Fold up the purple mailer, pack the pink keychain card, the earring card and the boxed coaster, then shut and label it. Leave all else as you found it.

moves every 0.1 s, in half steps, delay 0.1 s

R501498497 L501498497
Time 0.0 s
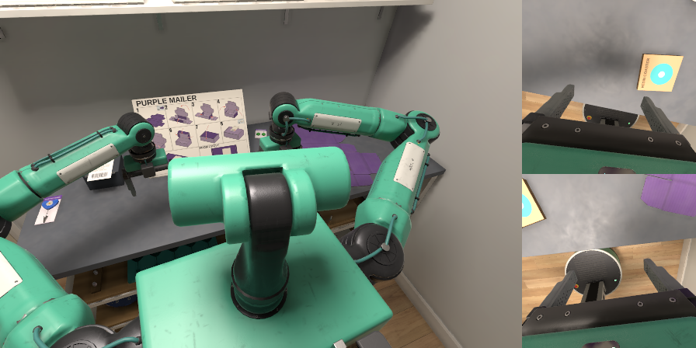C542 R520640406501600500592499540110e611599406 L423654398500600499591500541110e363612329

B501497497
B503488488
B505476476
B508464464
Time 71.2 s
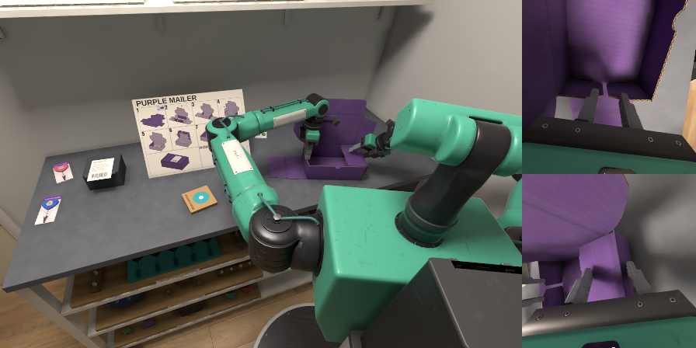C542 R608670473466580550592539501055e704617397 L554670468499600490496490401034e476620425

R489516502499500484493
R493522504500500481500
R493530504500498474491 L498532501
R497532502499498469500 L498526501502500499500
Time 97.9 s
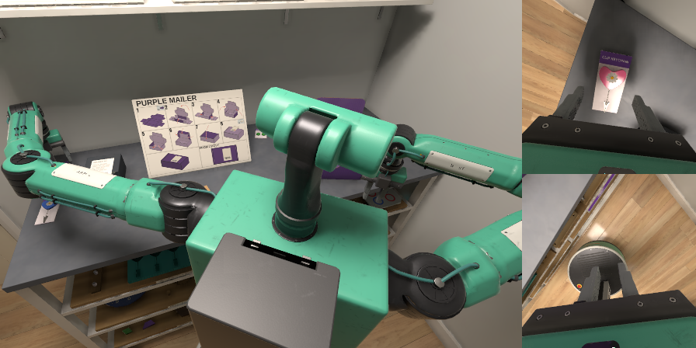C542 R594652392500600500594500467030e672596341 L310676448500600500580500560080e366617373

hold
hold
hold
L505530490
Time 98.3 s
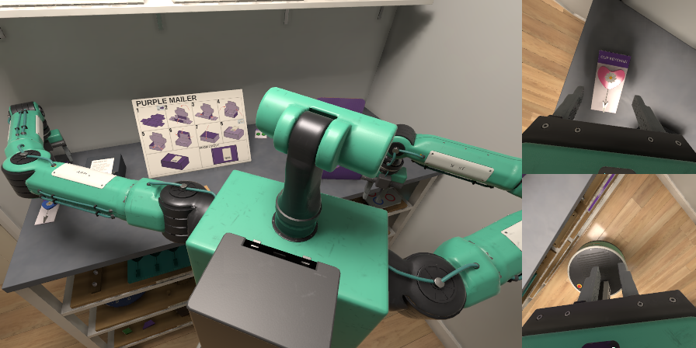C542 R594652392500600500594500467030e672596341 L311676448500600500580500560080e366617373

L510560482500502500500
L509552485
L506524494500500500468
L502508499
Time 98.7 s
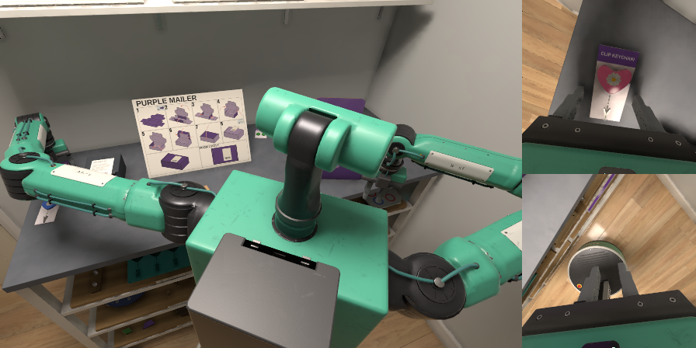C542 R594652392500600500594500467030e672596341 L312685445500600500580500560079e365617371

L502504499
hold
hold
L502454496e498504489
L504408495500500500490
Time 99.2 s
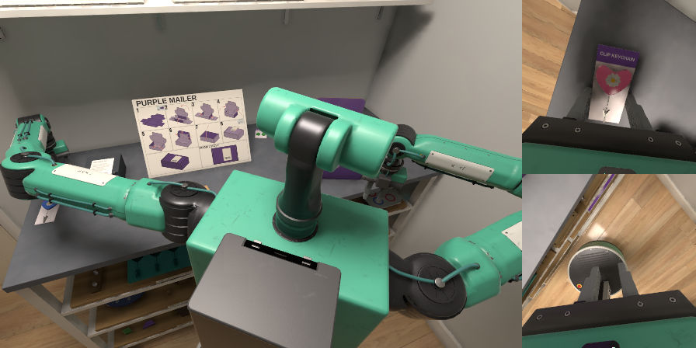C542 R594652392500600500594500466030e672596341 L312685445500600499580500560055e365617370

L511384491
L524388485500502500500
L553414475500506500500
L580444465500508500500
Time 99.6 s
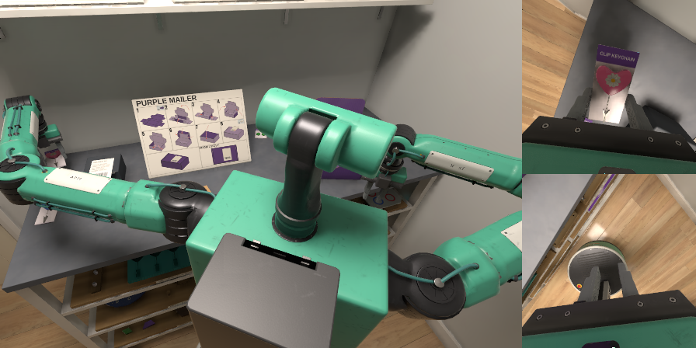C542 R594652392500600500594500467030e672596341 L314666444500600500580500559055e364616366

L598470456500508500500
L606486453501508497500e497500418
L610494453501510497500
L609496456499510498500
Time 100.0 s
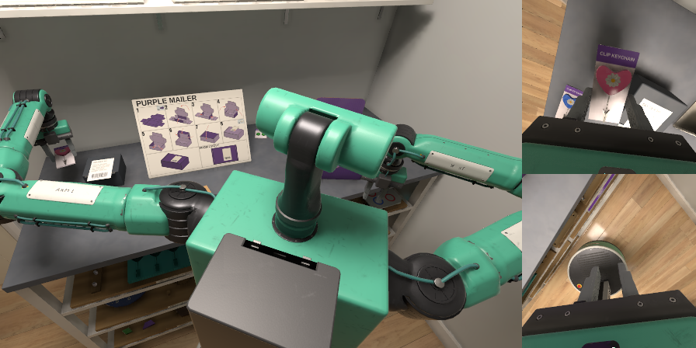C542 R594652392500600500594500467030e672596341 L333658436499600500584501555055e363614349

L611496455499510498500
L609496456499508498500
L609496459501508497500e506502458
L613496465501510497500e505506471
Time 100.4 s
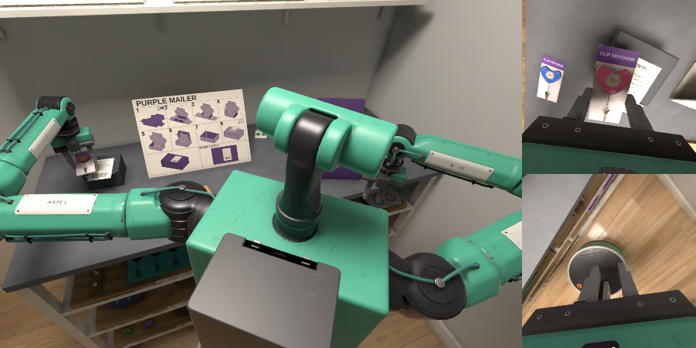C542 R594652392500600500594500467030e672596341 L358658426498600500588501548055e364613333

L615496479499510498500e501508490
L616496492499510498500
L616498506499510498500
L615498516499510498500
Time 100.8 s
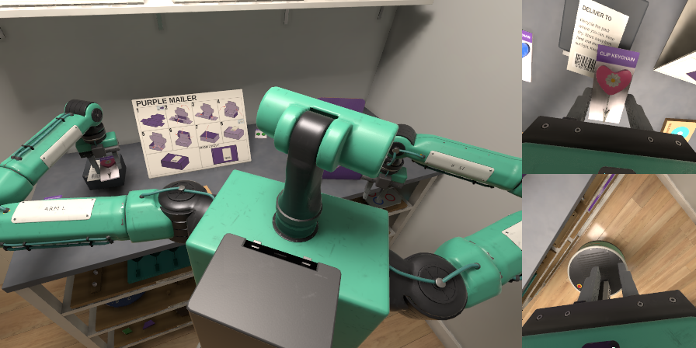C542 R594652392500600500594500466030e672596342 L379657423499600500590501543055e364614332

L614496526499510498500e491508570
L611498528501510497500e495514584
L611498528502510499500
L611498528500510500500
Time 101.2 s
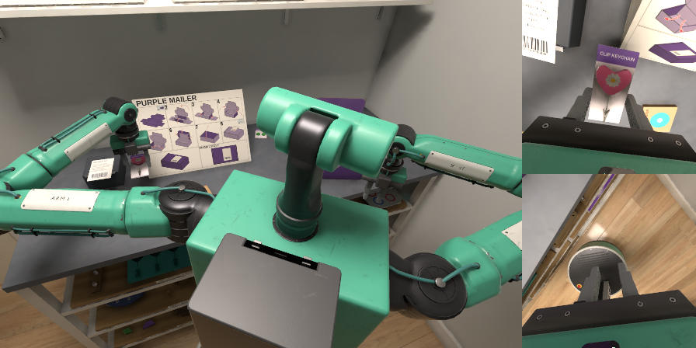C542 R594652392500600500594500467030e672596342 L403658428499600500593501536055e363615346

L611498528500508500500
L611498528501508497500
L611496528501510497500
L609498530500510500500
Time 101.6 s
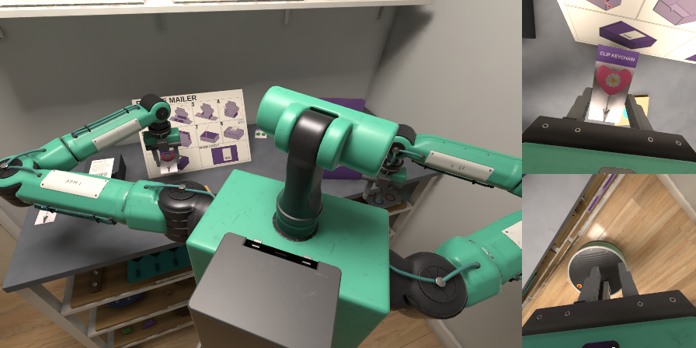C542 R594652392500600500594500467030e672596342 L430658435500600500596500529055e366617374

L609498530500510500500
L609498530502510499500
L609498530502508499500
L609496530500508500500
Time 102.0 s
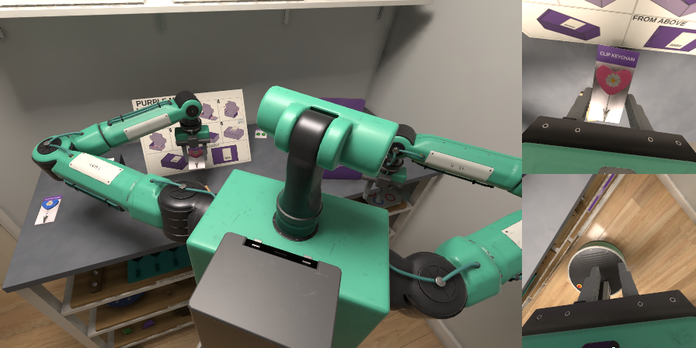C542 R594652392500600500594500467030e672596342 L453658442499600500598500522055e377620400

L609496530500510500500
L608498528502510499500e581508600
L608498528502508499500e582504590
L609496530502508499500e594504587
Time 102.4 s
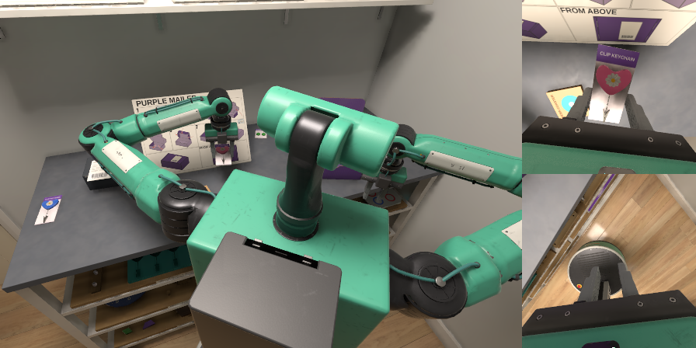C542 R594652392500600500594500467030e672596341 L474658448499600500599501516055e389622417

L609498530500510500500e600504581
L609500530500510500500
L609498530502510499500
L608498528502508499500
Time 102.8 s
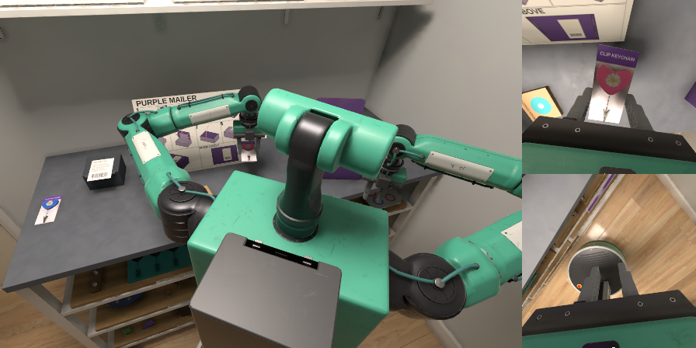C542 R594652392500600500594500467030e672596341 L500658456499600499600501509055e416623437

L607500526502506499500
L608500523502506499500
L609502522e607494533
L612502518502504499500e610494527
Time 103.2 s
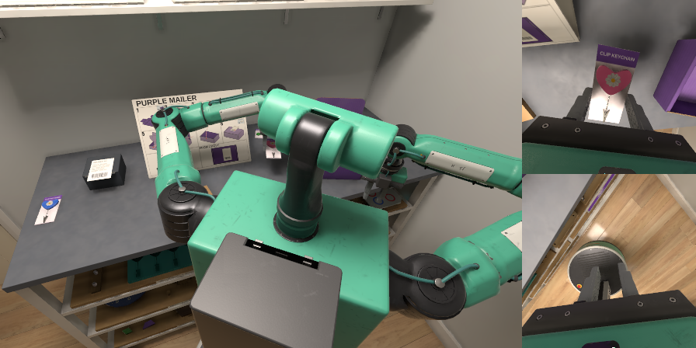C542 R594652392500600500594500467030e672596341 L524658461499600500600501504055e439623446

L611504517e606496520
L610506515e609498513
L610504515e607498507
L611502514e614494500
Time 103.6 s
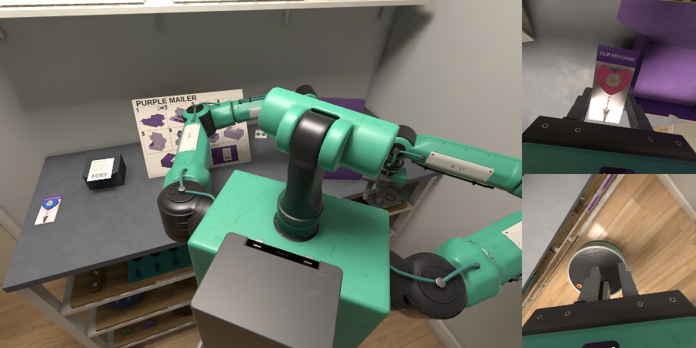C542 R595652392500600500594500467030e672596341 L545659464499600500600501503055e457622448

L609506513e610498494
L610502515e613490487
L610506515
L611502517
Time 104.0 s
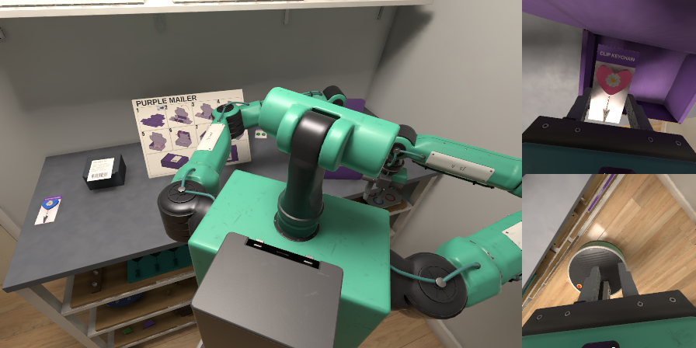C542 R595652392500600500594500467030e672596341 L569661467499600499600501502055e481620447

L608504516
L601504516
L561502510
L519498504
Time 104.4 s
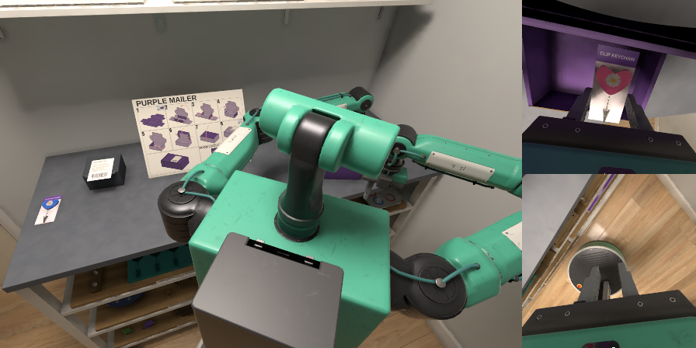C542 R595652392500600500594500467030e672596341 L593662470499600499600501502055e507618438

hold
hold
hold
hold
